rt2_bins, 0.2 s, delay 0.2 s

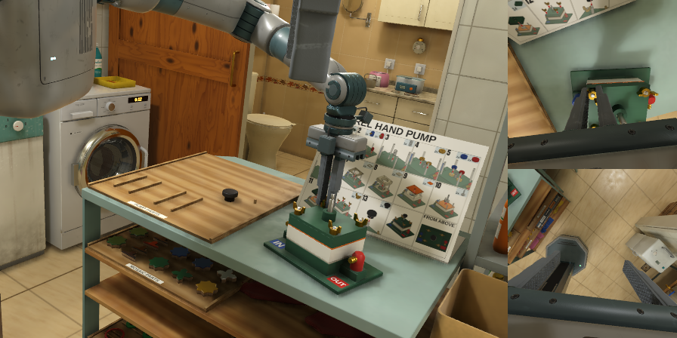R 436 -289 496, 0 0 -100, 0 -100 0, 128. L 575 358 119, 1 0 -100, 74 -67 0, 15. Camera 411 -687 530, -1 95 -32, 99 5 11

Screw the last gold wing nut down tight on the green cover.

0 128 128 128 128 128 128 0 128 128 128 129 128 42 255
